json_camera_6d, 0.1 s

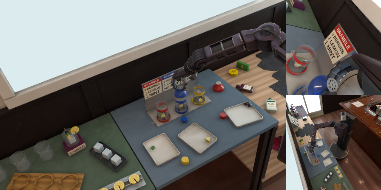R 174 -32 1278, 14 75 64, -88 -20 43, 21, tips 13 22 104, 20 56 105, 5 56 105, -8 36 47, -18 35 43. Base. Camera 966, -14 -75 -64
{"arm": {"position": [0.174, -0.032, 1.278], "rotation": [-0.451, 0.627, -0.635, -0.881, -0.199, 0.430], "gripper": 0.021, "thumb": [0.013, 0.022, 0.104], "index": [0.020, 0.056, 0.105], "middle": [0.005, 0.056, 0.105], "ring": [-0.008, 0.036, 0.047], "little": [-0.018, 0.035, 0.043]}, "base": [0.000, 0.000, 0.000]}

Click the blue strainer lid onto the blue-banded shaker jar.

{"arm": {"position": [0.174, -0.032, 1.279], "rotation": [-0.451, 0.631, -0.631, -0.881, -0.200, 0.429], "gripper": 0.006, "thumb": [0.013, 0.030, 0.102], "index": [0.019, 0.051, 0.104], "middle": [0.005, 0.052, 0.104], "ring": [-0.009, 0.036, 0.046], "little": [-0.018, 0.034, 0.043]}, "base": [0.000, 0.000, 0.000]}
